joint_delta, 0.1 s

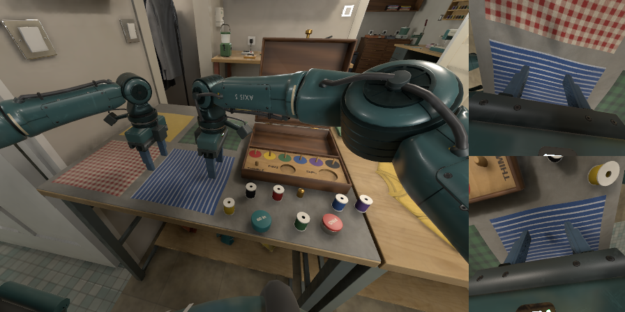R joints 109 -20 -114 49 -56 80 152, 476 148 57, -1 0 -100, -100 0 1, 61. L joints 96 60 -92 96 93 -94 -55, 475 332 52, 0 1 -100, 100 -1 0, 61. Torso joints 249. Base. Head 12 38. Camera 114 18 390, 77 16 -61, 21 -98 0

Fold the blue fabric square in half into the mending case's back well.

R499501500502499498499500 L498499500500499502501500 B500500500
